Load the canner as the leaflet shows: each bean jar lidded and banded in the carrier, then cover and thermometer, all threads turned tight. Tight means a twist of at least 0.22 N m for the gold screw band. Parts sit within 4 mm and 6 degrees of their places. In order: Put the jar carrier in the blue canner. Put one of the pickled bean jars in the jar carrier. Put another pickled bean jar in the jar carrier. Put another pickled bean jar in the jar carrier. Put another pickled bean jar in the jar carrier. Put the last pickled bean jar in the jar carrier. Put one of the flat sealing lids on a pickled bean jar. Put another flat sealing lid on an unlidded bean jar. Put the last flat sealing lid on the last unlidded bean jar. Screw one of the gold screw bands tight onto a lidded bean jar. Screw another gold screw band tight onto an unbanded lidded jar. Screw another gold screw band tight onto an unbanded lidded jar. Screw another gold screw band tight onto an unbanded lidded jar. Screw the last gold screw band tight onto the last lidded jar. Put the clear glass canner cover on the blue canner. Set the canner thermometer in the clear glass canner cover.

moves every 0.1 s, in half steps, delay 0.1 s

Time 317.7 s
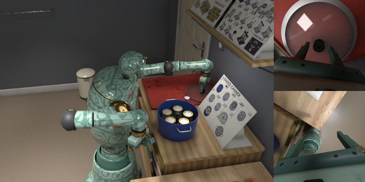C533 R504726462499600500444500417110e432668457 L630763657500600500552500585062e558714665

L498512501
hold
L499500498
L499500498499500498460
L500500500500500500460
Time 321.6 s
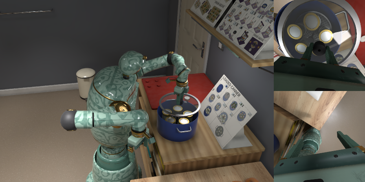C533 R504727462499600500444500417110e432668457 L567727566500600500553500585038e564684637

L488496475
hold
hold
hold
L500498500
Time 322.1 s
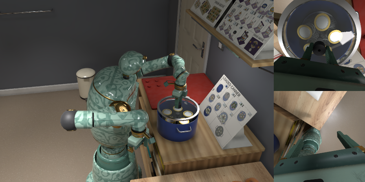C533 R504727462499600500444500417110e432668457 L564727559500600500553500585038e564683631

L500502500
L500504500
L498504501
L498504501
L498504501
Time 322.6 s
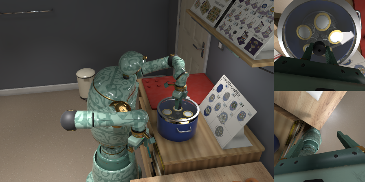C533 R504727462499600500444500417110e432668457 L564729559500600500553500585038e564684631

L498506501
L498506501
L498504501
L498504501
L498506501
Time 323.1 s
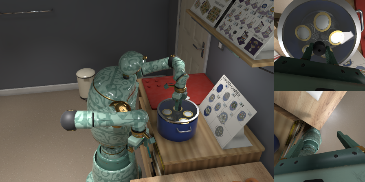C533 R504727462499600500444500417110e432668457 L564732559500600500553500585038e565686631

L500506500
L499504498
L497504499
L498504501
L498506501
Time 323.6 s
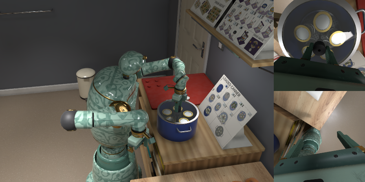C533 R504727462499600500444500417110e432668457 L564734559500600500553500585038e565688631

L498504501
L498496501
hold
L500496500
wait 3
L498498501500500500517
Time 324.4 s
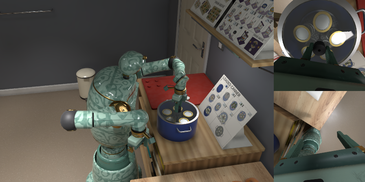C533 R504727462499600500444500417110e432668457 L564735559500600500553500585038e565689631

hold
hold
L500500500
L500494500
L498476501
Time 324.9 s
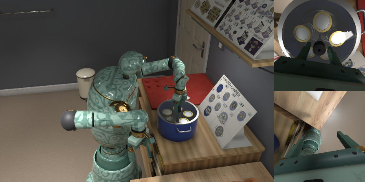C533 R504727462499600500444500417110e432668457 L564734559500600500553500585055e565689631

L503458512500504500507
L514450539500514500500
L527456569500522500500
L540476594500530500500
L547494608500534500500
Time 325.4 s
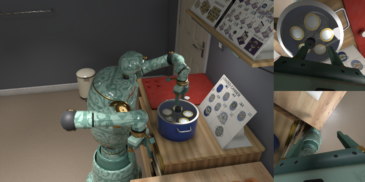C533 R504727462499600500444500417110e432668457 L569724569500600500563500578062e564684638

L548502613500536500500
L546504611501536502500
L546510614501536502500e474526578
L546522611502536499500e466522579
L543538606502538499500e468534567
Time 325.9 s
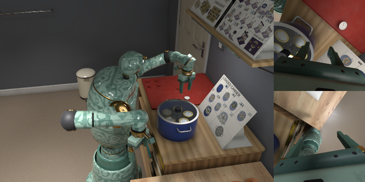C533 R504727462500600500444500417110e432668457 L582725599500600499585501552062e559692663

L540556598502538499500e472556558
L537572591502536499500
L531580578503532501500
L523586559501524502500
L513580537500514500500
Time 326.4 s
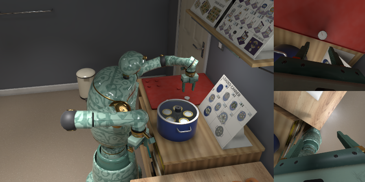C533 R504726462500600500444500417110e432668457 L593743623499600500598501522062e551707678

L505564518502508499500e488558503
L502542506e494538499
hold
L499504498
hold
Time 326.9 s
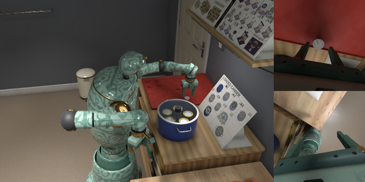C533 R504727462499600500444500417110e432668457 L595755627500600500599500516062e548719679

hold
L496508501
L492516503
L494520502
L497522499
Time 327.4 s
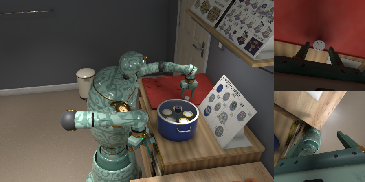C533 R504727462499600500444500417110e432668457 L594757627500600500599500516062e547720680

L498522501
L498518501
L500510500
hold
hold
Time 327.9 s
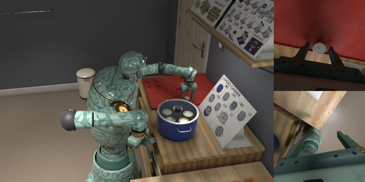C533 R504726462499600500444500417110e432668457 L594762627500600500599500516062e547724680

L498500501500500500460
L498500501500500500460
L500498500500500500460
hold
hold
hold
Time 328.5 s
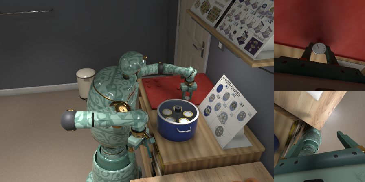C533 R504727462499600500444500417110e432668457 L594762627500600500599500516040e547724680

L498482501
L498460501
L499432498
L498410497
L496400491
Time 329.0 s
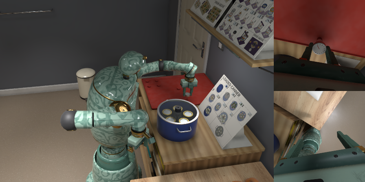C533 R504726462499600500444500417110e432668457 L593751627500600500599500516040e548718680

L492398481499500498500
L484404458
L472414434498502501500e519422468
L465424417e520420458
L463436409
